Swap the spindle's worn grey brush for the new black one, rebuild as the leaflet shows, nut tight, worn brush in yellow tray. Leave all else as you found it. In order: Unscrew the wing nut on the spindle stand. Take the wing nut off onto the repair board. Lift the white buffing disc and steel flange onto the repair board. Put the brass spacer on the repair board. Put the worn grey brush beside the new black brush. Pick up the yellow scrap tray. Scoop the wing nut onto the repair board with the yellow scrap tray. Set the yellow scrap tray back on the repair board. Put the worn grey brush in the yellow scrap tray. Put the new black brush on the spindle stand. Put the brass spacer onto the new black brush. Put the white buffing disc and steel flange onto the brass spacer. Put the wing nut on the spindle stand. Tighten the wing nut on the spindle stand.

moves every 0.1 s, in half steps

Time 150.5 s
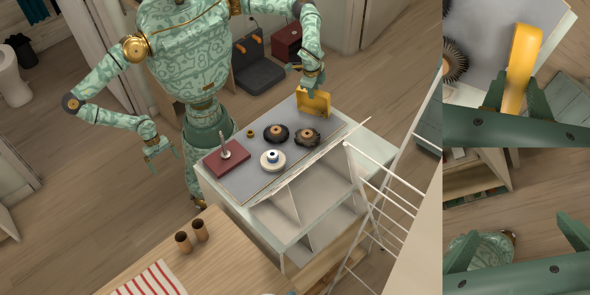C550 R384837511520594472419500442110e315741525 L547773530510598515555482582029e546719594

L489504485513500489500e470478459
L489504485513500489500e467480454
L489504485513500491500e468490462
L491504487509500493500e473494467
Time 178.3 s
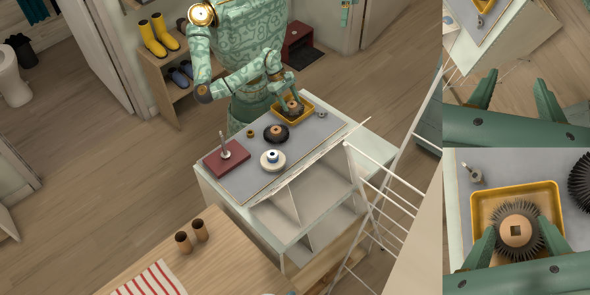C550 R527793538533586462424500435060e441762541 L587746595484587453528550582052e622718686

R477454466
R458464435
R446480416
R443494408
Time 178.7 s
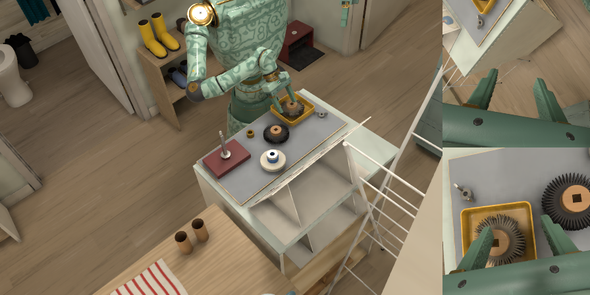C550 R520785526533586462424500435068e432756538 L587746595484587453528550582052e622718686

R443502406e437492508
R447506410
R460518438
R478524464
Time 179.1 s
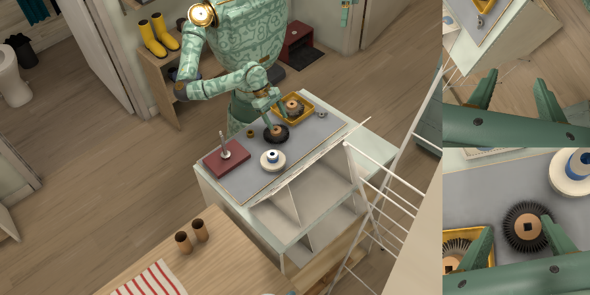C550 R509787508533587462424500434068e422754539 L587746595484587453528550582052e622719686

R489520487
hold
hold
hold
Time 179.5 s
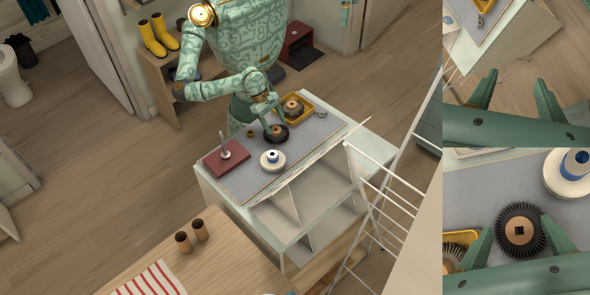C550 R508790506533587462424500435068e420755540 L587746595484587453528550582052e622719686

R500510500
R500522500
R498526500
R498520500
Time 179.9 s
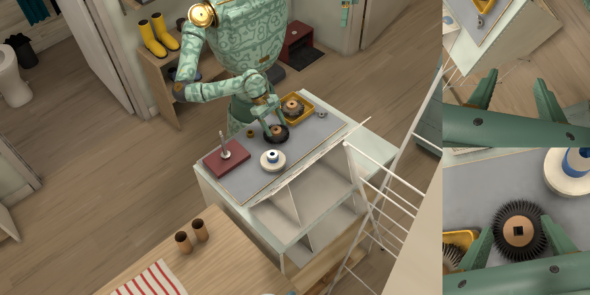C550 R508794506533587462424500435068e420757541 L587746595484587453528550582052e622719686

R498512500
hold
hold
R500498502500500500464
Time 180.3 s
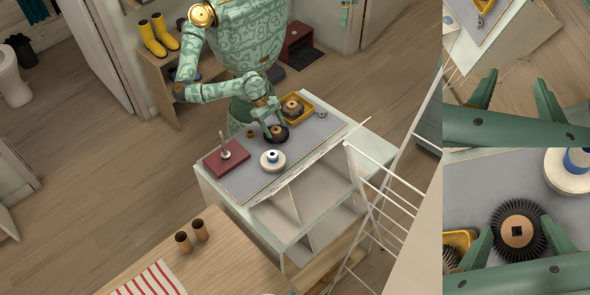C550 R508795506533587462424500435068e420757542 L587746595484587453528550582052e622719686

hold
hold
hold
R498496500
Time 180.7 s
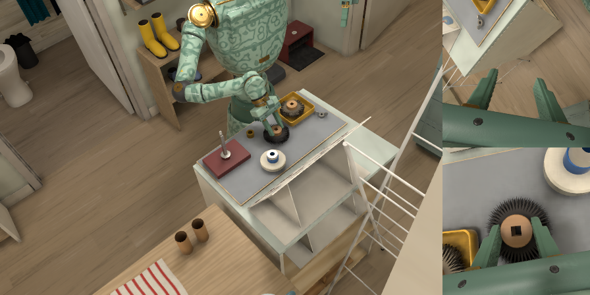C550 R508795506533587462424500435043e420757542 L587746595484587453528550582052e622719686

R498476500
R494450497
R475426491
R454414481
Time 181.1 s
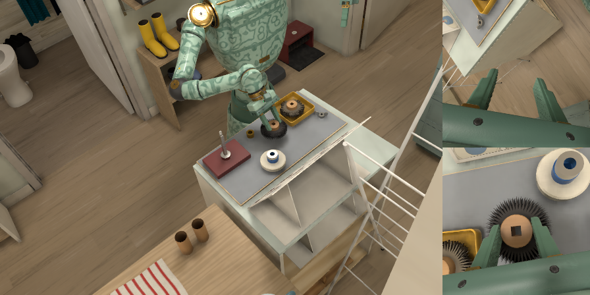C550 R504784505533586462424500435043e418753540 L587746595484587453528550582052e622719686

R438412474
R431414469
R427416468
R427418468
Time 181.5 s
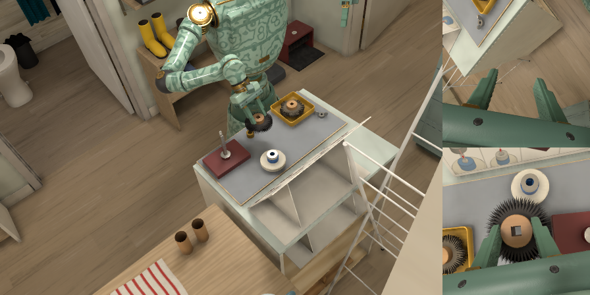C550 R490766498533586462424500435043e408741540 L587746595484587453528550582052e622719686

R429416469
R427420466
R419432464
R412448461
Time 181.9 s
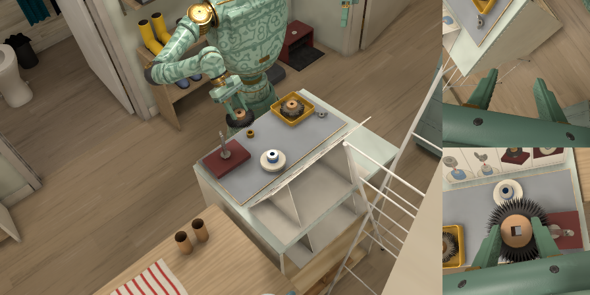C550 R474750490533587462425501434043e399732543 L587746595484587453528550582052e622719686

R410472459
R414494461
R435508471
R460514482
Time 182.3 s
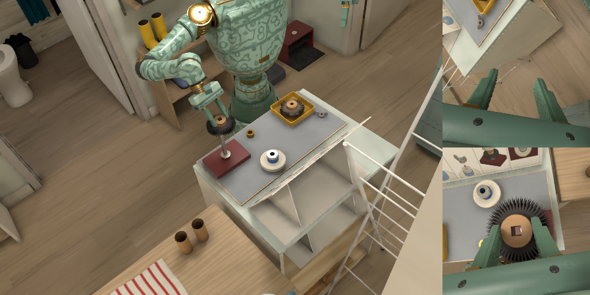C550 R458749483533586463425501434043e391729549 L587746595484587453528550582052e622719686

R481510492
hold
R500500500500500502500
hold
